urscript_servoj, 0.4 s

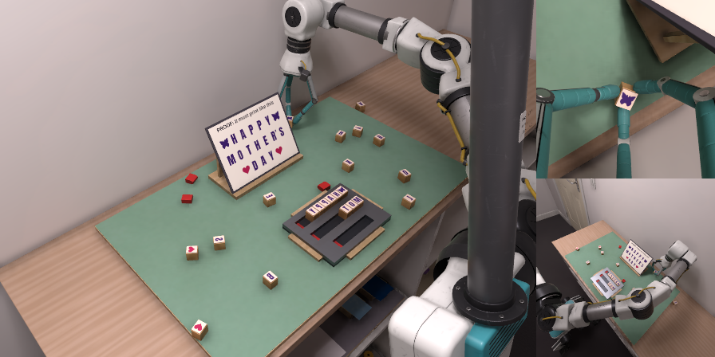R joints 133 38 -126 49 -57 90 156, 753 -335 51, 0 10 -99, 89 46 5, 20, tips 0 -14 197, 17 7 198, -16 6 198. Torso joints 152. Base. Camera 17 447 780, 54 -52 -66, -69 -72 0
servoj([2.3177, 0.6709, -2.2007, 0.8499, -0.9907, 1.5643, 2.7298])
rq_move(226)
set_thumb([0.000, -0.014, 0.197])
set_index([0.017, 0.007, 0.198])
set_middle([-0.016, 0.006, 0.198])
set_torso([0.152])
set_base([0.000, 0.000, 0.0000])

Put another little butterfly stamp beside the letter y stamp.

servoj([2.4040, 0.7537, -2.2004, 0.9496, -1.0226, 1.6073, 2.7502])
rq_move(248)
set_thumb([0.000, -0.011, 0.196])
set_index([0.004, 0.003, 0.194])
set_middle([-0.003, 0.002, 0.194])
